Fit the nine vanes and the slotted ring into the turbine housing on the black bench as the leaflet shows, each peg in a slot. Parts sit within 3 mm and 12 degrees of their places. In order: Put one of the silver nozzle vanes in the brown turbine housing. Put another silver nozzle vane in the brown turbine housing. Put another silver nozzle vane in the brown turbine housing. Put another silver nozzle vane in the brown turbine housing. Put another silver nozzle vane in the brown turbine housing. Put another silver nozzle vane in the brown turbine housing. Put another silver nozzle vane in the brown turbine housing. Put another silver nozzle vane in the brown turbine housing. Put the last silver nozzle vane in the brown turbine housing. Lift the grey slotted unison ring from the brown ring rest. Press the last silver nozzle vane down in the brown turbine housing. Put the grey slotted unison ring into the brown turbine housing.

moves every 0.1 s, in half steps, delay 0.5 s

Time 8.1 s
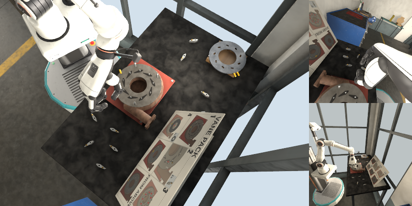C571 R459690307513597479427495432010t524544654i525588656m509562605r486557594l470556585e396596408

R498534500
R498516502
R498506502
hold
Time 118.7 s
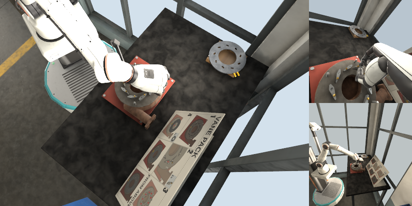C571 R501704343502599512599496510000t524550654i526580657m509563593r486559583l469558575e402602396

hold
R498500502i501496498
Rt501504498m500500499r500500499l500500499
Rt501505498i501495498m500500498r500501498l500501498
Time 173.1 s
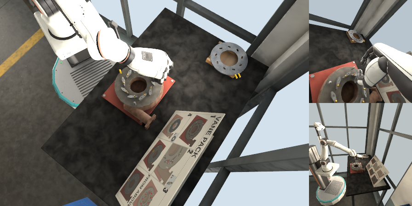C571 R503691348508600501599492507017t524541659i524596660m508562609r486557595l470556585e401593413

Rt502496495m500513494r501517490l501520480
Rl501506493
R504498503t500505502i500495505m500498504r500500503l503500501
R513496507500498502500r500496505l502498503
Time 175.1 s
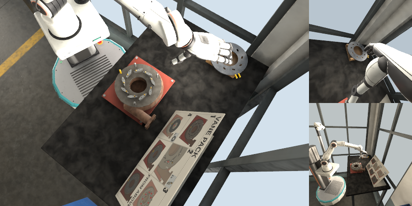C571 R555692368501600500597499523136t521458656i530676657m506676658r483677652l459671626e434609404

R565532523498494498500
R546536515
R525530507
R509516504
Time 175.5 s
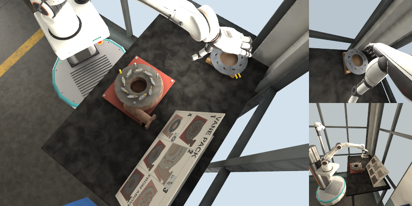C571 R576695376499600500596500529136t521458656i530676657m506677658r483677652l459671626e451625402

R502506500
R498500500500500498500
hold
hold
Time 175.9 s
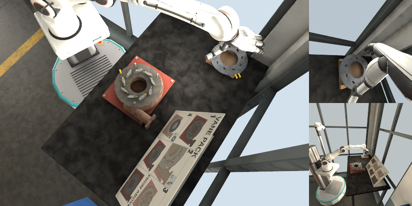C571 R587703380499600500595501532136t521458656i530676657m506677658r483677652l459671626e461640401

hold
hold
hold
R494504501t500501505i500497503m500497503r500497503l500499501
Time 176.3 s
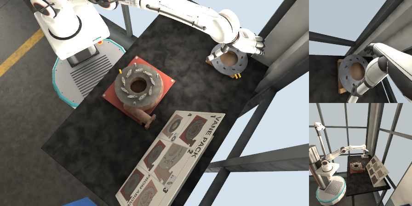C571 R587704380500600500595500531136t521458656i530676657m506677658r483677652l459671626e461640401

R492510500500498500500t500502503i500497501m500499500
R492516500t500506504i500494503m500497501
R494518501t500500501i500499500m500499501
R496520501t500502500i500498501l500501499
R498520502t500505502i500496502m500498501
R498518502t500497499i500501500m500499501
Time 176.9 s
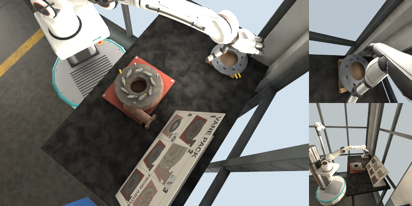C571 R587706380500600500595500532136t521459659i530674659m506675659r483675655l459669628e460639401

R496512501t500498500
R496504501t500501501i500501500m500499501
R498500500t500498500i500501500m500501500
Rm500501500
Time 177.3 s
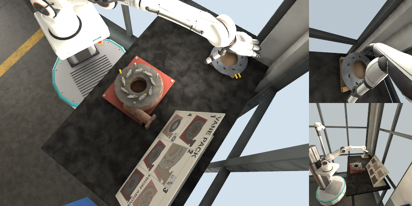C571 R587711380500600500595500532136t522463661i530669661m506673660r483674655l459669628e460639401

hold
hold
hold
Rt500506503i500494505m500494505r500495505l501494505
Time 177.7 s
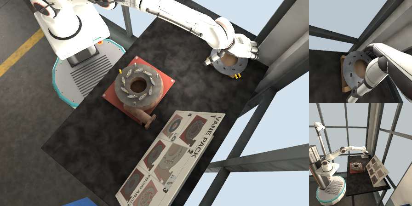C571 R587713380500600500595500532136t522462661i530671660m506672661r483674655l459670628e461640401

hold
Ri500494505m500494505r500494505l501495504
Ri500494504m500494504r499493505l500498502
Rt500502500i500495504m500494504r499494504
Rt500502500i500495504m500494504r500494504
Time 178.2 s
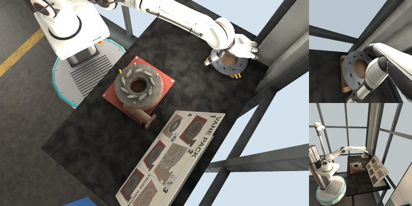C571 R587713380500600500595500532136t522460661i530672661m506673662r483673656l459668629e461640401

R496498501t500504502i500500499m500500499r500495504l500498502
Rt500505504i500501499m500501499r500495503l500498502
Rr500495503l500497503
Rt500504503r500495503l500496503
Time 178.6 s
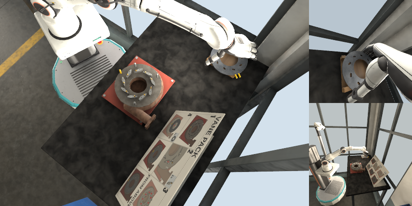C571 R587713380500600500595500532136t522465664i530664667m506665668r482665664l460663634e461640401

Rt500504502r501500500l500495504
Rr500500499l500495504
Rt500501501i500498501m500499500r500500499l500498501
Rt500507502i500493503m500496501r500498501
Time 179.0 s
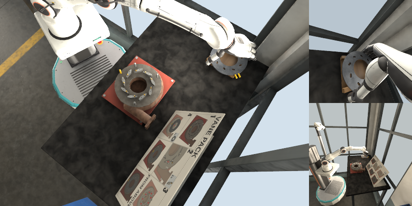C571 R587713380500600500595500532136t521470667i530665667m506665668r482659667l460661636e460639401

Rt500518505i500487505m500493502r500497501
Rt501528506i500484505m500491502r500495501
Rt501526506r500495502
Rt501526506i499485505m500491502r501496501l499503498
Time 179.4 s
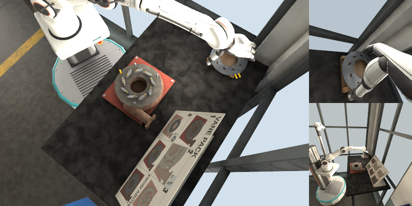C571 R586713380500600500595500532136t521473669i530665667m506665668r482659667l460655641e460639401

Rt500526506i499485506
Rr501495502
Rr501496501
R498492502
R498482502
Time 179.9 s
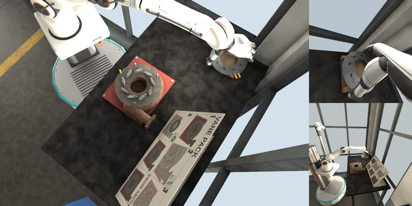C571 R586713380500600500595500533136t522476669i530662668m506663669r482658667l461651643e460640401

R492466498500504500500
R483448495498510500500
R469444490498520500500
R458452488500528500500
R450464484500532500500
R448472484498534500500
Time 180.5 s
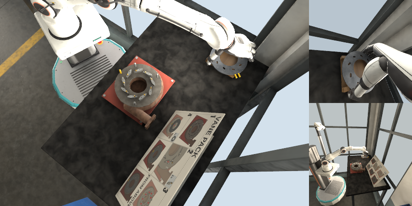C571 R586709379500600500595500530136t522476669i530662669m506663669r482658667l461652643e460638401

R450478484498534500500
R452480486498532500500
R450482484498532500500
R450484484500532502500
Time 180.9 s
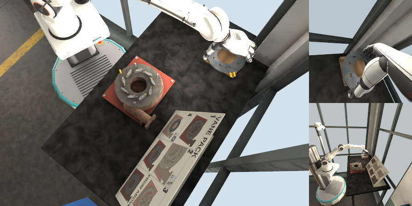C571 R577701376500600501600500508136t522476669i530662669m506663669r482658667l461652643e450623405

R450484484500532502500
R452486484498532502500t498526506r501496502
R452486484498532502500
R452488484497532504500
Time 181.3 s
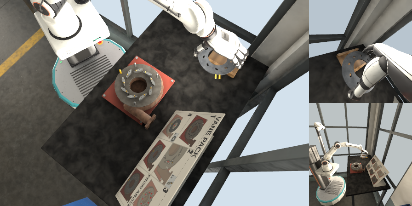C571 R566699372501600501598499482136t522476669i530662669m506663669r482658667l461652643e440611409

R450488484497532504500i499486505r501494502
R450490484497532504500
R453490482500534502500
R453490482500534502500
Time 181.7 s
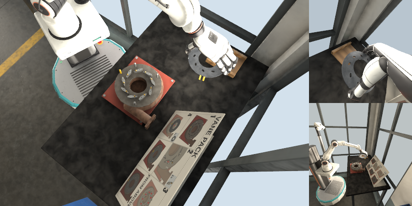C571 R556697368501600501590499457136t522476669i530662669m506663669r482658668l461652643e431604413

R451490482497532504500
R451492482497532504500
R451492482497534504500
R451492482499534504500
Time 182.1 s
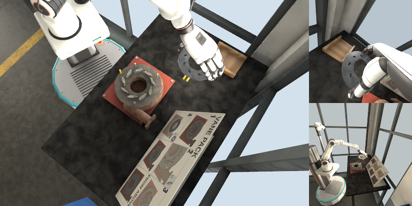C571 R545696364502600502576500435136t522476669i530662669m506663669r482658668l461652643e425600416

R451490482499534504500
R451492482499534504500
R451494482497534504500
R451492480497534504500
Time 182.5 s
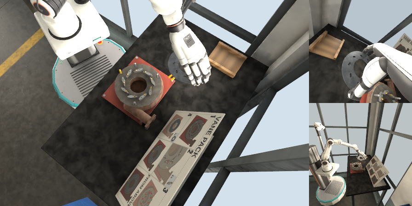C571 R535696360501600501556500417136t522476669i530662669m506663669r482658668l461652643e420597418

R453492482499534504500
R451494482499534504500
R451494480499534504500t497526506i498487505r502493502
R451494480500532502500
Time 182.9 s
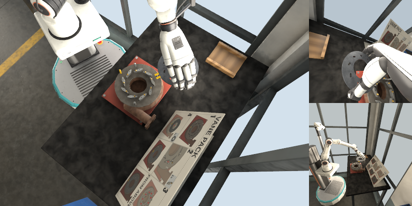C571 R524695356501600501532500405136t522476669i530662669m506663669r482658668l461652643e417596419

R451494482500534502500
R451494482499534504500
R451494482499534504500
R451494480499534504500
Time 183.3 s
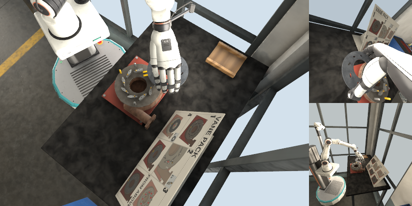C571 R515695353501600501510501400136t522476669i530662669m506663669r482658668l461652643e415595419

R451496480501534504500
R451496482501534504500
R451496482500532502500
R454494483500530502500
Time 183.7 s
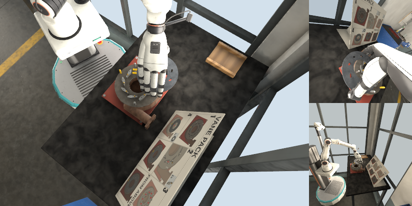C571 R503695348501600500480501402136t521476669i529662669m505663669r482658668l461652643e414595419

R460496484500528502500
R468496488499522504500
R477496493499514504500
R487496495500508502500
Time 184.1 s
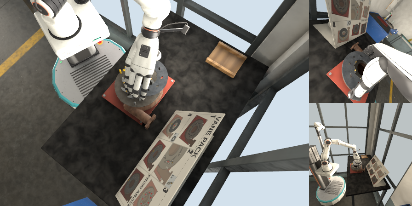C571 R494695345501600501459501409136t521476669i529662669m505663669r482658668l461652643e414595418

R492496498
hold
Rt499526506i499488504m501491502
hold
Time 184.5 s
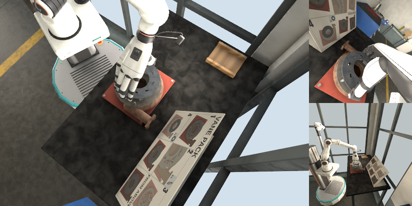C571 R487696342500600500443500418136t521476669i529662669m505663669r482658668l460652643e415596416

hold
hold
hold
hold
hold
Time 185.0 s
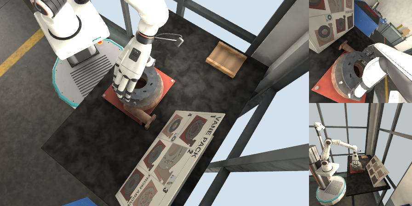C571 R487696342500600500443500418136t521476669i530662669m506663669r482658668l460652642e415596416

hold
R494500499500502500500
R495508497
R495512497502502500500
R496512499
R496508499500502500500
R496506501
R496504501
R498504502
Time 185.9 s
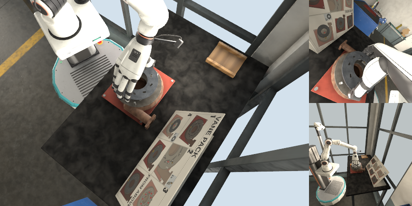C571 R486698341500600501442500419136t521476669i530662669m506663669r482658668l460652642e416596415

R498502502
R498502502
R496502501t500527506
R496502501
